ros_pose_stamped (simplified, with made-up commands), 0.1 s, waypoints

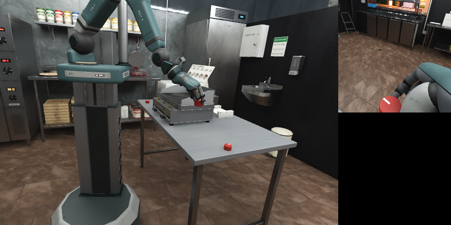R 296 550 1043, -25 49 -83, 89 46 1, 18, tips 14 24 124, 14 70 125, 6 45 63. Base. Camera 1029 383 1205, -96 6 -29, 5 100 6
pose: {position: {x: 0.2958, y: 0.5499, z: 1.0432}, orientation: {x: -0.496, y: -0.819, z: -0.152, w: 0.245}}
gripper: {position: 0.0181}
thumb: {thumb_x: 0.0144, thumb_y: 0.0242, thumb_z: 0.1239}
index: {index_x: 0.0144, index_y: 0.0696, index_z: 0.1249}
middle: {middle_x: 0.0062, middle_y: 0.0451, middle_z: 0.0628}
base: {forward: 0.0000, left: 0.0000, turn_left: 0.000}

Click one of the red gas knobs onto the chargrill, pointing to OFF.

pose: {position: {x: 0.2952, y: 0.5505, z: 1.0423}, orientation: {x: -0.496, y: -0.819, z: -0.152, w: 0.245}}
gripper: {position: 0.0036}
thumb: {thumb_x: 0.0165, thumb_y: 0.0522, thumb_z: 0.1141}
index: {index_x: 0.0193, index_y: 0.0422, index_z: 0.1155}
middle: {middle_x: 0.0062, middle_y: 0.0451, middle_z: 0.0627}
base: {forward: -0.0182, left: -0.0001, turn_left: 0.016}
